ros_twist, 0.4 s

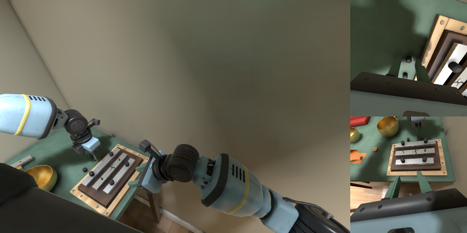R 322 228 961, -6 74 -67, 100 7 0, 44. L 381 487 874, 0 0 -100, -13 -99 0, 36. Base. Camera 127 27 1427, 73 24 -64, 32 -95 0

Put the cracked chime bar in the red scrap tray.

right_twist: {linear: {x: 0.000, y: 0.000, z: 0.000}, angular: {x: 0.00, y: 0.00, z: 0.00}}
right_gripper: {position: 0.044}
left_twist: {linear: {x: -0.016, y: -0.056, z: 0.151}, angular: {x: 0.00, y: 0.00, z: 0.00}}
left_gripper: {position: 0.036}
cmd_vel: {linear: {x: 0.000, y: 0.000}, angular: {z: 0.000}}
